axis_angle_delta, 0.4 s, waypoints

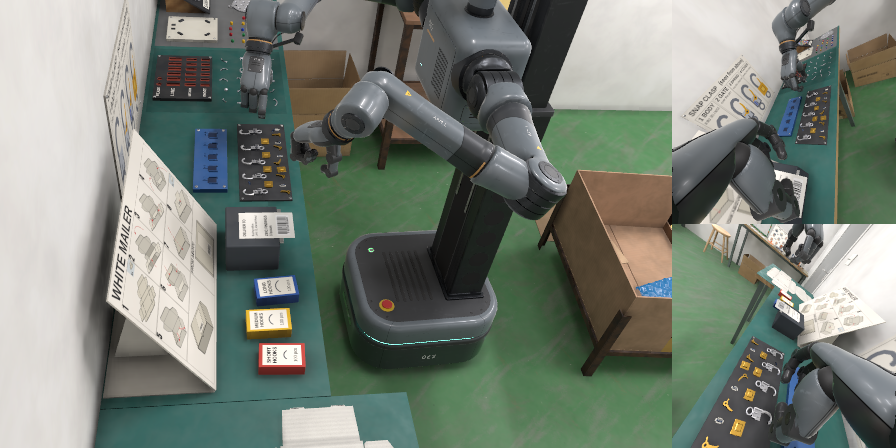R 545 3 121, 0 -1 -100, 26 96 -1, 15, tips 17 23 107, 26 65 108, 6 44 74, -13 41 66. L 468 335 217, -1 1 -100, -62 78 2, 15, tips 17 -23 107, 26 -65 108, 6 -44 74, -13 -40 66. Camera 687 1324 1040, -20 -69 -69, -98 17 11

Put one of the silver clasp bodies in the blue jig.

right position: 0.3 -0.2 -4.5; rotation: -0.03 -0.99 0.11 0.1; gripper: 1.0; thumb: 0.0 0.4 0.0; index: 0.0 -0.1 0.0; middle: 0.0 0.0 0.1; ring: 0.0 0.0 0.1
left position: 4.8 -7.0 -6.0; rotation: -0.02 -0.03 -1.00 15.0; gripper: 1.0; thumb: 0.0 -0.6 0.0; index: 0.0 0.1 0.1; middle: 0.0 0.0 0.1; ring: 0.0 0.0 0.1
